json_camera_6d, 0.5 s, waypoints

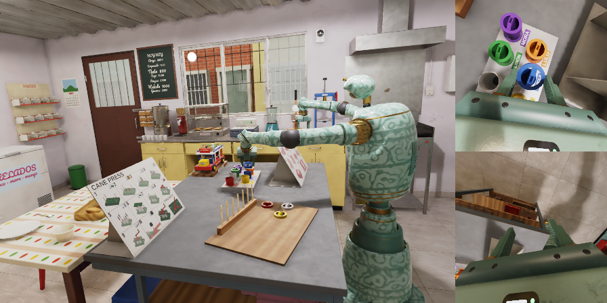R 578 -158 2110, 7 98 21, 97 -11 22, 69. L 120 73 1627, 11 71 70, 99 -4 -12, 54. Base. Camera 1413, -7 -97 -21
{"right": {"position": [0.578, -0.158, 2.110], "rotation": [-0.240, -0.188, 0.952, 0.969, -0.113, 0.222], "gripper": 0.069}, "left": {"position": [0.120, 0.073, 1.627], "rotation": [0.059, -0.708, 0.704, 0.992, -0.036, -0.119], "gripper": 0.054}, "base": [0.000, 0.000, 0.000]}

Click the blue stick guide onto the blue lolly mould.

{"right": {"position": [0.578, -0.158, 2.110], "rotation": [-0.238, -0.192, 0.952, 0.969, -0.111, 0.220], "gripper": 0.069}, "left": {"position": [0.119, 0.082, 1.625], "rotation": [0.060, -0.706, 0.705, 0.992, -0.033, -0.118], "gripper": 0.042}, "base": [0.000, 0.000, 0.000]}
